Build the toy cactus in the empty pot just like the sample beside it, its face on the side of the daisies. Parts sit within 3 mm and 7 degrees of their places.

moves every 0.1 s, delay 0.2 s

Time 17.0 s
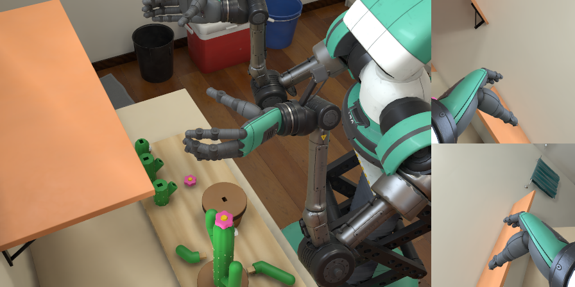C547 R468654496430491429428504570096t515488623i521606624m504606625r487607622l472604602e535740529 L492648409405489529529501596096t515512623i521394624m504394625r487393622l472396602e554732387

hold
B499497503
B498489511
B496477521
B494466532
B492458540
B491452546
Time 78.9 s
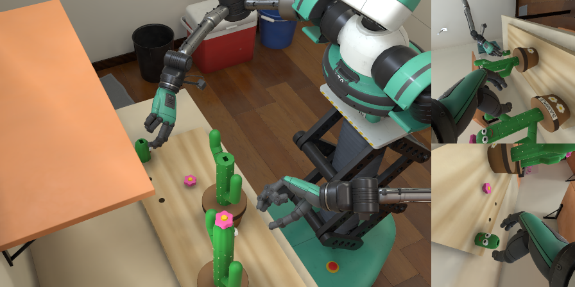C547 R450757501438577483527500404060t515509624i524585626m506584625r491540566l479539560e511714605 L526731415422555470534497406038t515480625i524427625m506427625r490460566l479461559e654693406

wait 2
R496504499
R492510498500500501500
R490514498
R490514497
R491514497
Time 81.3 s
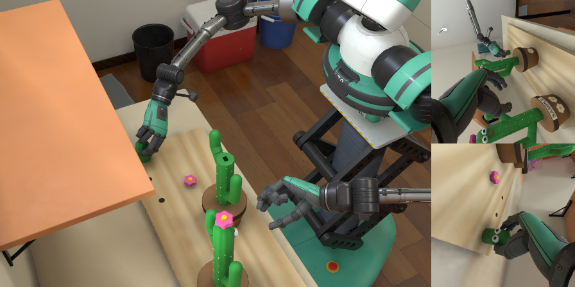C547 R444767500438576483527500404035t517523625i522575625m504573625r491540566l479539560e510719600 L526731415422555470534497406038t515480625i524427625m506427625r490460566l479461559e654693406

hold
hold
R500495500
R500490500
R500484500
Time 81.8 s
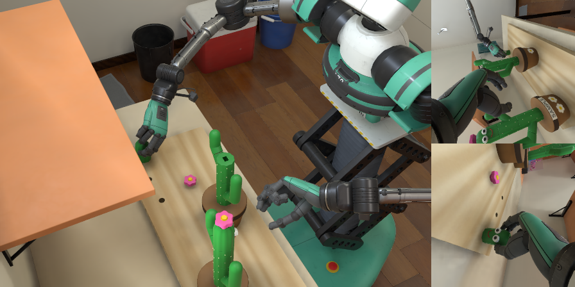C547 R444766500438576483527501404035t516524624i521575626m503573626r491540566l479539560e510718600 L526731415422555470534497406038t515480625i524427625m506427625r490460566l479461559e654693406

R501481500
R503476497
R506471493e497489500
R511465487e495487497
R516461481e494487494
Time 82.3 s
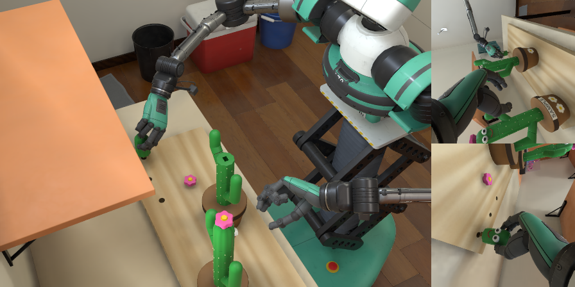C547 R444757499437576483527500404035t516524624i521575626m503573626r491540566l479539560e509715601 L526731415422555470534497406038t515480625i524427625m506427625r490460566l479461559e654693406

R520459475
R521458472
R522459470
R524461468
R525462467
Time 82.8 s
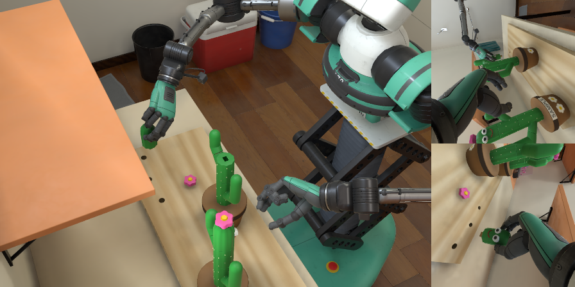C547 R453736487437576483527501404035t516524624i521575626m503573626r491540566l479539560e505709594 L526731415422555470534497406038t515480625i524427625m506427625r490460566l479461559e654693406

R525463467499500500500
R526464467e493483471
R528466467
R529466467
R530468467
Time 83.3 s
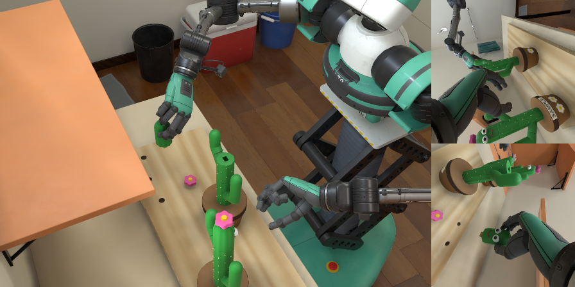C547 R468715468437576482527500404035t516524624i521575626m503573626r491540566l479539560e501701579 L526731415422555470534497406038t515480625i524427625m506427625r490460566l479461559e654693406

R532469468
R535470469
R538473473
R541477477500500499500e505482472
R541485483e505484480
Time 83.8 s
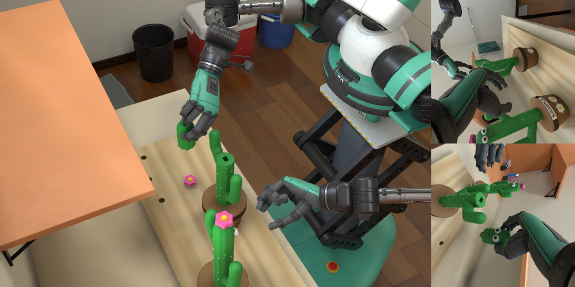C547 R484701453438576482527500404035t516524624i521575626m503573626r491540566l479539560e502692560 L526731415422555470534497406038t515480625i524427625m506427625r490460566l479461559e654693406

R538493490
R528501496
R517508500
R507509501
R501507501
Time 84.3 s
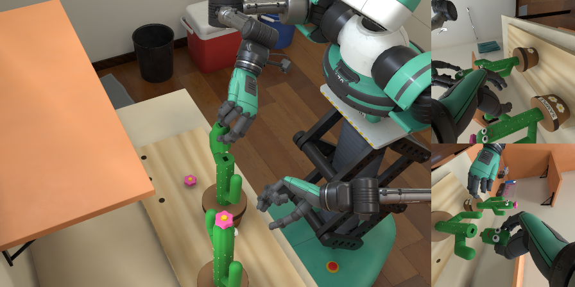C547 R502697446438577483527500404035t516524624i521575626m503573626r491540566l479539560e503688554 L526731415422555470534497406038t515480625i524427625m506427625r490460566l479461559e654693406

hold
hold
hold
hold
hold
R500503501499500501500
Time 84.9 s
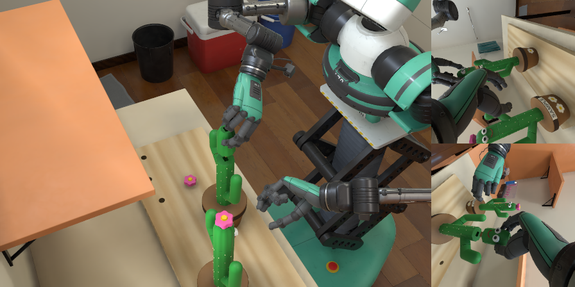C547 R503699446438577482527500404035t516524624i521575626m503573626r491540566l479539560e503689554 L526731415422555470534497406038t515480625i524427625m506427625r490460566l479461559e654693406

R501506502498500501500
R501507502
R500507501499500500500
R500508500499500500500
R500507500
R500505500
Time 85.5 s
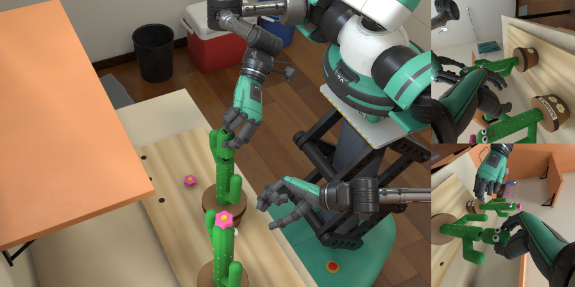C547 R503703447438576481527498404035t516524624i521575626m503573626r491540566l479539560e502692556 L526731415422555470534497406038t515480625i524427625m506427625r490460566l479461559e654693406

R501503501
hold
R500500500
hold
hold
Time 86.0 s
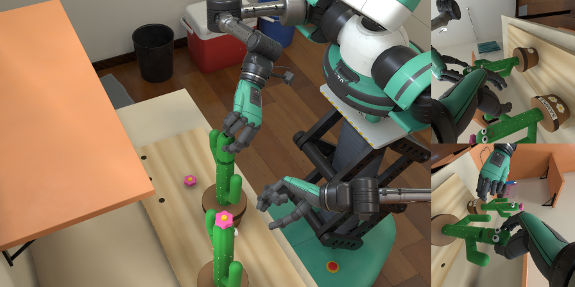C547 R503705447438576480527497404035t516524624i521575626m503573626r491540566l479539560e502693556 L526731415422555470534497406038t515480625i524427625m506427625r490460566l479461559e654693406

hold
R500501501
R500503501
R500505500
R501505500
R501504500
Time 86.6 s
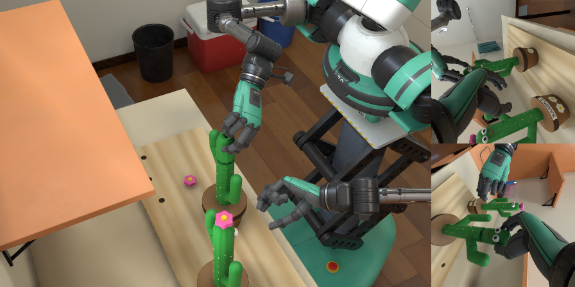C547 R503706447438576480527497404035t516524624i521575626m503573626r491540566l479539560e502693556 L526731415422555470534497406038t515480625i524427625m506427625r490460566l479461559e654693406

R500503500
hold
hold
Rt499501500i500498500m501500499
Rt499500500i500499500m501500500
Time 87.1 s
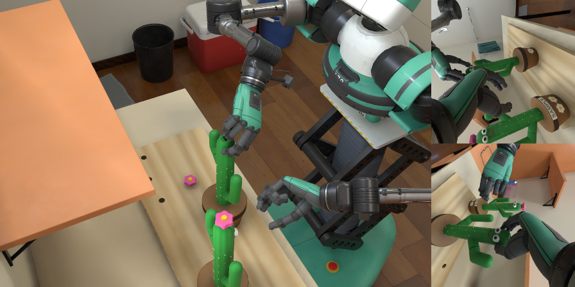C547 R503707447437576480527497404035t516524624i521575626m503573626r491540566l479539560e502694556 L526731415422555470534497406038t515480625i524427625m506427625r490460566l479461559e654693406

R500500501t501500500i500501500m499500500
R500499501t501500500m499501500
Rt501499500i500502500m499502500
Rt500498500i500502500m500503500
Rt500493500i500505500m501505500
Rt499491500i501507500m502506500
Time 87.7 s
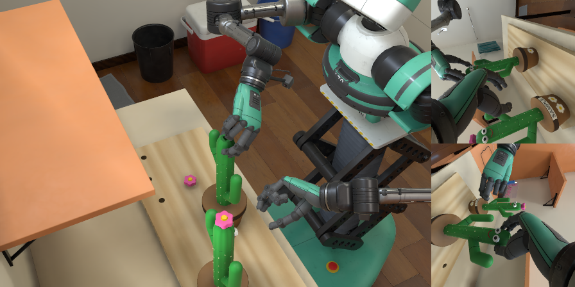C547 R503707447438576480527497404040t516522625i521578626m502576626r491540566l479539560e502694557 L526731415422555470534497406038t515480625i524427625m506427625r490460566l479461559e654693406

Ri502504500m503504500
Ri502500499m502502499
Ri502498499
Ri501498500m501500500
R501499500m501500500
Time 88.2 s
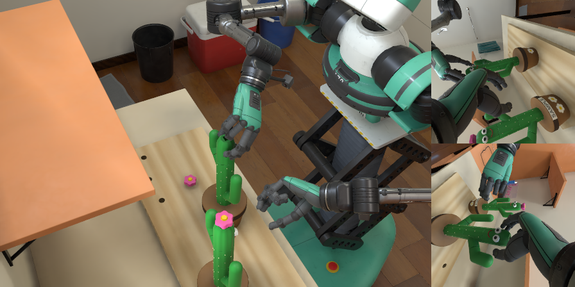C547 R503707447438576480527497404054t515513625i523582625m506582625r491540566l479539560e502694557 L526731415422555470534497406038t515480625i524427625m506427625r490460566l479461559e654693406

R501498500
R502497500
R504494501
R506491501500501500500
R508485503
R508480506499502498500
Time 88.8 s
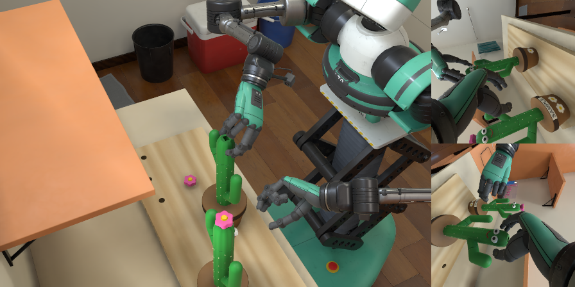C547 R504705447437576481527497404053t515513625i523581626m506582625r491540566l479539560e502693556 L526731415422555470534497406038t515480625i524427625m506427625r490460566l479461559e654693406

R499478511498505493500
R487480517498508488500
R473488522497512483500
R464497525495515479500e496507524
R460509525495516477500
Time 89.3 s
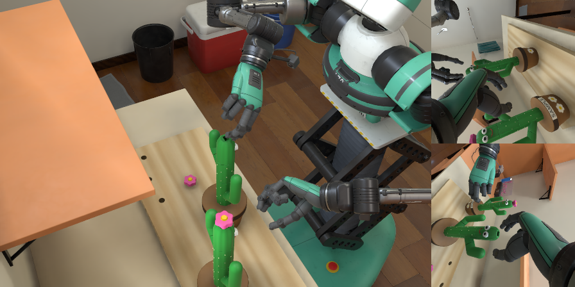C547 R499696455451586485511489401053t515513625i523581626m506582625r491540566l479539560e502691560 L526731415422555470534497406038t515480625i524427625m506427625r490460566l479461559e654693406

R460518524495516478500
R463530522495516478500
R465537520495516478500
R469543517495515479500
R473547516495515480500
